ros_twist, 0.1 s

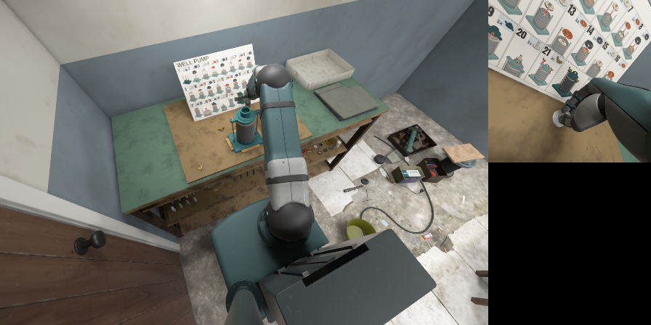R 733 -210 52, 0 0 -100, 95 -32 0, 4, tips 15 36 124, 21 55 125, 4 56 126. Base. Head -24 60. Camera 1 145 797, 46 -21 -86, -41 -91 0

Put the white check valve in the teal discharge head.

twist: {linear: {x: 0.000, y: 0.000, z: 0.009}, angular: {x: 0.00, y: 0.00, z: 0.00}}
gripper: {position: 0.000}
thumb: {thumb_x: 0.000, thumb_y: 0.000, thumb_z: 0.000}
index: {index_x: 0.000, index_y: 0.000, index_z: 0.000}
middle: {middle_x: 0.000, middle_y: 0.000, middle_z: 0.000}
cmd_vel: {linear: {x: 0.000, y: 0.000}, angular: {z: 0.00}}
head: {pan: 0.00, tilt: 0.00}
